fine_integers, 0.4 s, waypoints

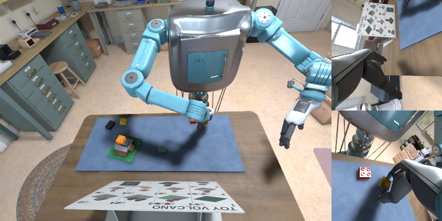R 398 -40 43, 0 0 -100, -70 72 0, 17, tips 17 23 107, 18 65 108, 7 45 62. L 561 241 156, 28 20 -94, -57 82 0, 96, tips 15 12 123, 21 -106 124, 4 -106 125. Base. Camera 884 -181 685, -68 -6 -73, 1 100 -9
39809,-4003,4265,11794,-29103,3,1690,1693,2310,10723,1751,6521,10784,654,4479,6245,56071,24122,15620,-8418,26717,1503,9600,1516,1193,12311,2122,-10562,12426,407,-10615,12531,0,0,0

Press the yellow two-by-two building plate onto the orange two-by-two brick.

43506,-19041,7654,5301,-30986,-12,148,1737,2582,10529,1858,5861,10523,654,4482,6235,56096,24122,15641,-8417,26717,1503,9600,1513,1192,12311,2123,-10561,12426,407,-10614,12531,12,5,4
